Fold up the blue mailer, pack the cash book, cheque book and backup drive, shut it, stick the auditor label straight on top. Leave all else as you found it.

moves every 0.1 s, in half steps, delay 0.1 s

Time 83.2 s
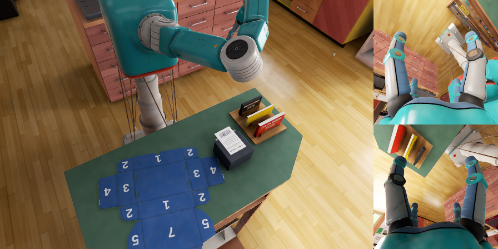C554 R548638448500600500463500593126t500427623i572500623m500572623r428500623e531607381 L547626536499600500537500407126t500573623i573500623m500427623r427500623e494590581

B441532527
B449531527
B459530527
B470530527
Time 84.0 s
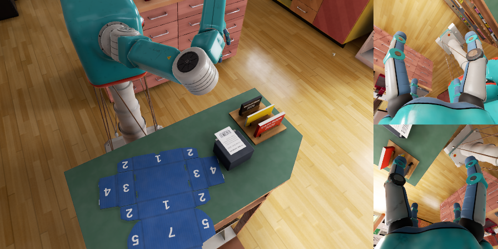C554 R521638439500600501461500592126t500427623i572500623m500572623r428500623e506607372 L517626527499600500539500408126t500573623i573500623m500427623r427500623e463590571

L498498494 B497531480
R492496490 B497530471
B497529465
R498498501 L501498502 B497528459
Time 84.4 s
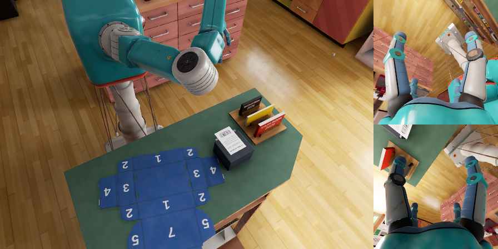C554 R519638436500600500464500593126t500427623i572500623m500572623r428500623e501607369 L518626524499600500536500407126t500573623i573500623m500427623r427500623e465590570

B497527453
R501498497 B497526446
B496524443
L497496499 B496521441
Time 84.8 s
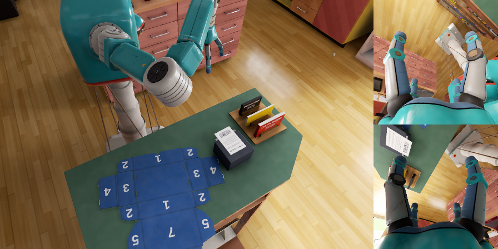C554 R510638423500600500477500597126t500427623i572500623m500572623r428500623e483607359 L522626510499600500523500403126t500573623i573500623m500427623r427500623e476591563

L499498498 B496519438
R502498499 B496517429
B496515423
R495498498 B496512426
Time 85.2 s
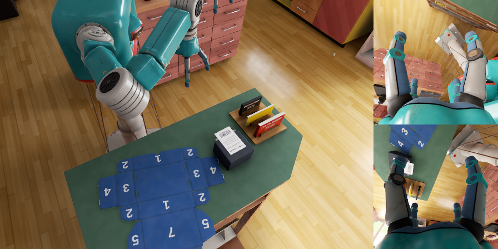C554 R495638407500600500497500600126t500427623i572500623m500572623r428500623e456607350 L524626490499600500503500400126t500573623i573500623m500427623r427500623e489591550

L500498500 B496509424
B497507420
B499504416
B499502415
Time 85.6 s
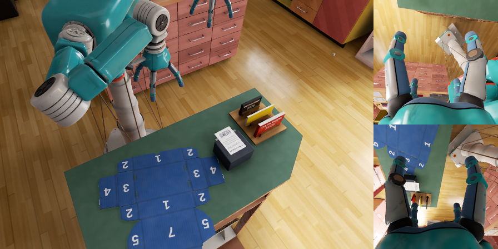C554 R473638392500600500519500598126t500427623i572500623m500572623r428500623e422607345 L520626467499600500481500402126t500573623i573500623m500427623r427500623e500591534

B500499415
B500496415
B501493417
L499498498 B501491417
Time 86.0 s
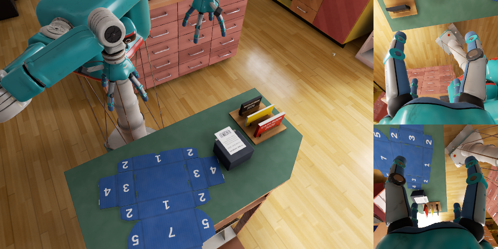C554 R448638382501600500543500590126t500427623i572500623m500572623r428500623e387607349 L512626443499600500457500410126t500573623i573500623m500427623r427500623e509590513

R499498498 B502488421
B502485426
B501483432
B500480442
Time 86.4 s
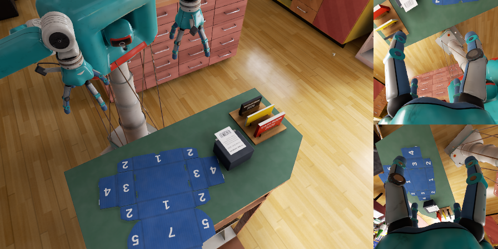C554 R421638378501600500564500577126t500427623i572500623m500572623r428500623e354607361 L498626420499600500436500424126t500573623i573500623m500427623r427500623e513590488

B499478445
B498476446
L500498500 B498474450
B497472453
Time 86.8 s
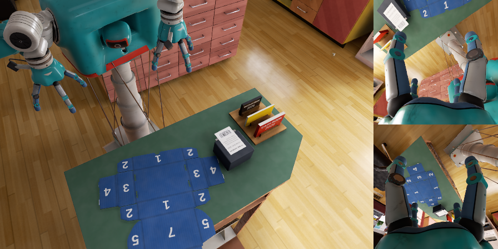C554 R403638378500600500577500564126t500427623i572500623m500572623r428500623e334607374 L486626406499600501423500436126t500573623i573500623m500427623r427500623e513590471

B497470461
R503498501 B496469465
B496467472
B496466475
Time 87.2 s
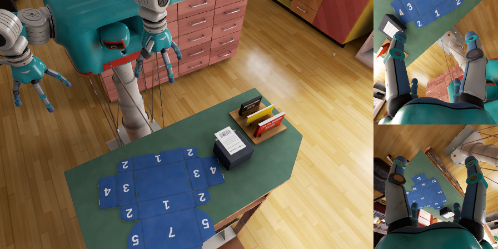C554 R390638380500600500585500553126t500427623i572500623m500572623r428500623e321607385 L477626398500600501415500447126t500573623i573500623m500427623r427500623e511591458

R499496503 B497465478
B497464486
hold
L501496504
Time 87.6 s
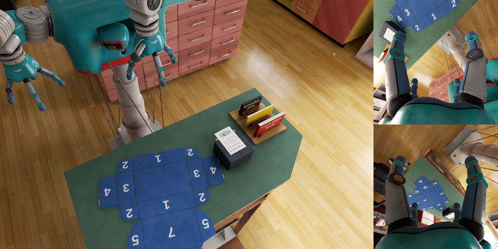C554 R385638382500600500587500549126t500427623i572500623m500572623r428500623e317607391 L472626395500600501413500451126t500573623i573500623m500427623r427500623e510590454

hold
hold
hold
hold
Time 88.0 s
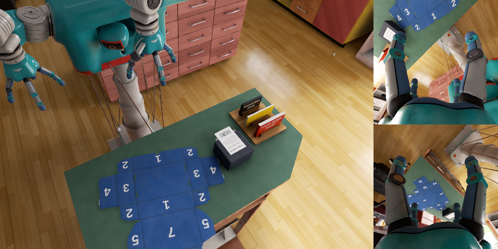C554 R385638382500600500587500549126t500427623i572500623m500572623r428500623e316607391 L472626396500600501413500451126t500573623i573500623m500427623r427500623e510590454

hold
hold
hold
R500498500
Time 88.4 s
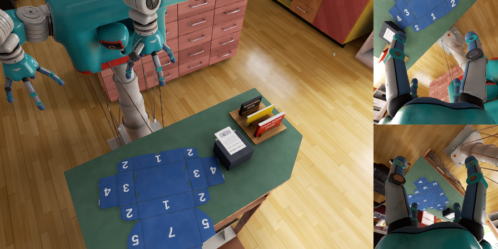C554 R385638383500600500587500549126t500427623i572500623m500572623r428500623e316607392 L472626395500600501412500452126t500573623i573500623m500427623r427500623e510590454

B500500498
B502500488
B505500475
R495498504 B506499472
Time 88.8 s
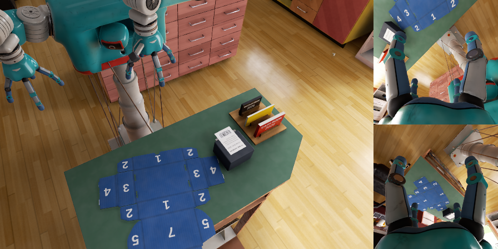C554 R384638383500600500588500547126t500427623i572500623m500572623r428500623e315607393 L471626394499600501412500453126t500573623i573500623m500427623r427500623e509590452

B504498486
R504498499
hold
hold
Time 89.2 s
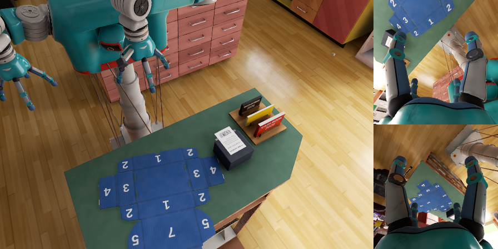C554 R379638383500600500591500542126t500427623i572500623m500572623r428500623e311607398 L467626390500600501409500458126t500573623i573500623m500427623r427500623e508590446

R497496503
hold
hold
hold
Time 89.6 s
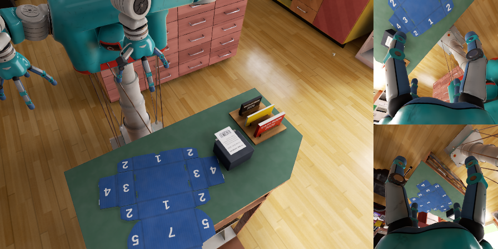C554 R379638384500600500591500542126t500427623i572500623m500572623r428500623e311607398 L466626390500600501409500458126t500573623i573500623m500427623r427500623e508590446

hold
hold
B500500500
R501498502
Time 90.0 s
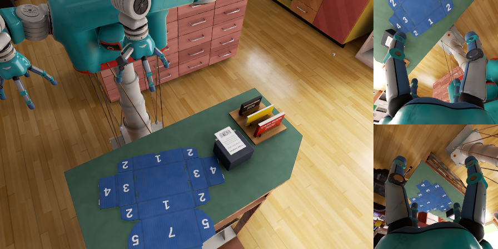C554 R378638384500600500591500542126t500427623i572500623m500572623r428500623e311607398 L466626390500600501409500458126t500573623i573500623m500427623r427500623e508590446

R505500507503496497500
R512504511510490492500
R522506516515486488500
R531508523520480485500
